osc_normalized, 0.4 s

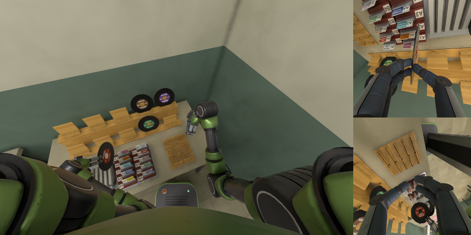R 441 -79 324, -25 28 -93, -97 -8 24, 12, tips 0 -15 145, 12 14 147, -12 14 147. L 293 451 273, 48 -17 -86, 1 98 -19, 0, tips 0 8 144, 12 -6 146, -12 -5 146. Base. Camera 103 -1 974, 56 -1 -83, -2 -100 0

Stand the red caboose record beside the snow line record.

[0.000, 0.000, 0.000, 0.000, 0.000, 0.000, 0.82, 0.000, 0.000, 0.000, 0.000, 0.000, 0.000, 0.000, 0.000, 0.000, -0.438, 0.347, -0.071, 0.096, -0.018, 0.309, 1.00, 0.000, 0.000, 0.000, 0.000, 0.000, 0.000, 0.000, 0.000, 0.000, 0.000, 0.000, 0.000]
